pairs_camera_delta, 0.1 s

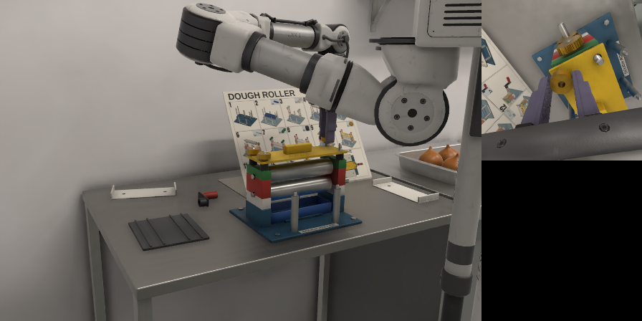R 205 -56 1101, 0 97 25, 20 24 -95, 27. Base. Camera 400, 0 -97 -25

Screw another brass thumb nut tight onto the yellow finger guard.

position x=+0 y=+1 z=+0 rotation rx=+0.0 ry=+0.5 rz=+0.1 grip=-27
